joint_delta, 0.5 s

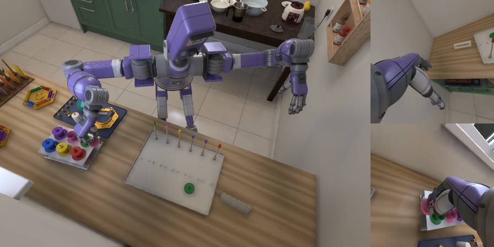R joints 135 94 -82 130 63 -100 81, 418 -432 156, 1 0 -100, 62 -78 0, 6, tips 15 36 124, 24 56 125, 6 57 125, -10 44 55. L joints 140 91 -58 107 93 -98 16, 412 440 300, 0 0 -100, -100 0 0, 96, tips 15 12 123, 21 -106 124, 4 -106 125, -13 -107 122. Torso joints 265. Base. Camera 904 -128 944, -55 13 -83, 15 99 5

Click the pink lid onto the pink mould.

R553618465399462521394494t502514495i499493498m500494497r500500500 L502498502498499497500500 T498 B500500500
